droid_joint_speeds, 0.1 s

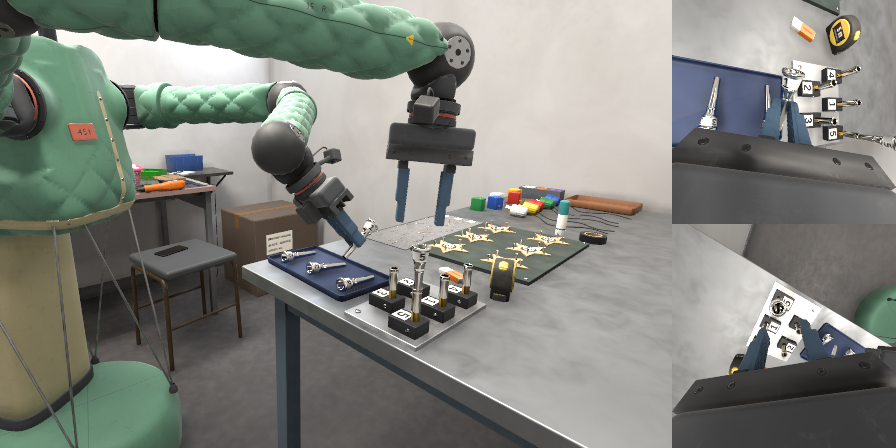R joints 108 38 -116 69 104 -88 113, 962 -395 977, -6 -11 -99, -100 -6 6, 44. L joints 94 -3 -101 79 56 -88 130, 860 -267 896, 61 20 -77, 60 -75 28, 11. Torso joints 574. Camera 925 -949 1106, -14 96 -26, 99 15 2

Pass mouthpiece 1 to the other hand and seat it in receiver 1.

[0.03, -0.33, -0.07, -0.02, -0.06, -0.37, 0.25, 0.60, 0.09, -0.14, -0.25, -0.06, -0.47, 0.09, 0.08, 1.00, 0.011]
